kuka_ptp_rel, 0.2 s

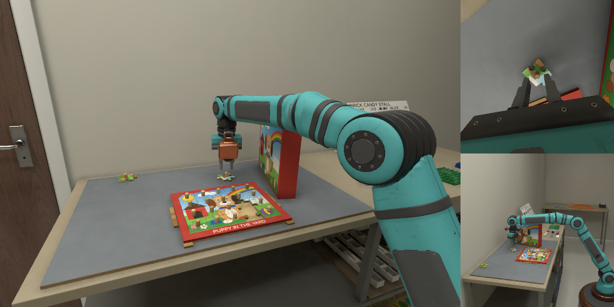R joints -30 28 67 0 85 -154, 811 441 59, 0 0 -100, 9 -100 0, 28. Camera -70 429 400, 95 0 -31, 0 -100 1

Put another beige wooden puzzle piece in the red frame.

PTP_REL {A1 0.02, A2 0.05, A3 1.75, A4 0.00, A5 -1.80, A6 -0.02}
